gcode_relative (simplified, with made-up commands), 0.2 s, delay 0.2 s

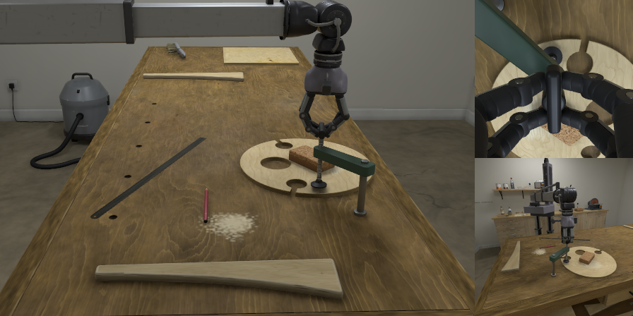R 719 784 159, 0 0 -100, -81 -58 0, 6, tips 19 -11 142, 18 11 142, -18 11 141, -18 -12 142. Camera 1294 -128 559, -62 67 -41, 73 68 1

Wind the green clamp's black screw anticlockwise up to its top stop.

G91 G1 X1.0 Y0.5 Z-1.5 A0.1 B0.2 C-0.2 S9.1
M100 (thumb) 0.0 -2.3 0.1
M100 (index) 0.0 3.1 0.0
M100 (middle) 0.0 3.0 0.0
M100 (ring) 0.0 -3.3 0.1
